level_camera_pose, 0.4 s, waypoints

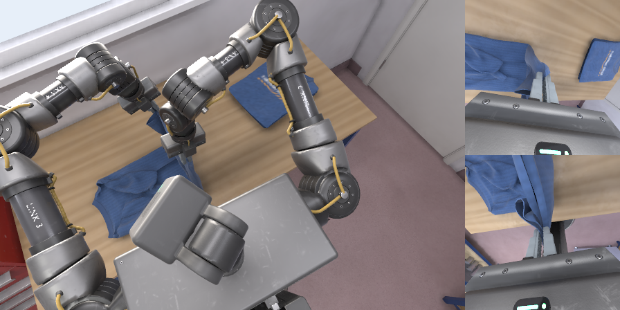R -153 725 314, -10 98 -15, 85 17 50, 6. L -269 725 494, 18 97 18, 83 -25 49, 4. Base. Camera 1021, -2 91 41, 100 2 0
R462681328490598485585517550006 L433681373518597518583475549004 B500500500

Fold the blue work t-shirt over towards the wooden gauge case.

R449682320491599486585515551007 L419682365521596521582471549000
